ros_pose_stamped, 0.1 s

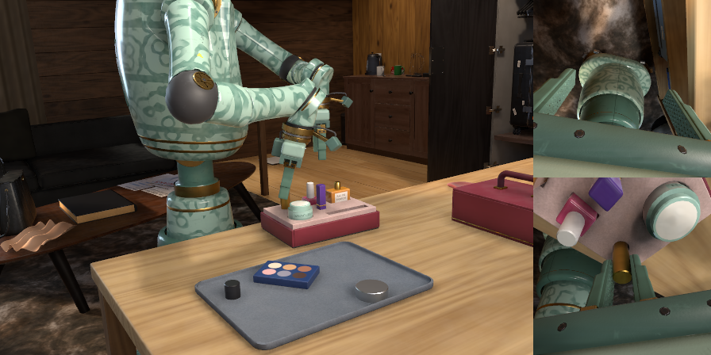R 231 -285 88, -25 4 -97, -13 -99 0, 21. L 346 24 114, 0 0 -100, 0 -100 0, 110. Base. Camera 185 -1395 394, 1 97 -24, 100 -2 -5
right_pose: {position: {x: 0.2305, y: -0.2852, z: 0.0880}, orientation: {x: -0.990, y: 0.067, z: 0.126, w: 0.009}}
right_gripper: {position: 0.0206}
left_pose: {position: {x: 0.3465, y: 0.0239, z: 0.1136}, orientation: {x: -1.000, y: 0.000, z: 0.000, w: 0.000}}
left_gripper: {position: 0.1100}
base: {forward: 0.0000, left: 0.0000, turn_left: 0.000}

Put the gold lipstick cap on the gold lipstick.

right_pose: {position: {x: 0.2300, y: -0.2858, z: 0.0823}, orientation: {x: -0.990, y: 0.067, z: 0.126, w: 0.009}}
right_gripper: {position: 0.0347}
left_pose: {position: {x: 0.3470, y: 0.0234, z: 0.1136}, orientation: {x: -1.000, y: 0.000, z: 0.000, w: 0.000}}
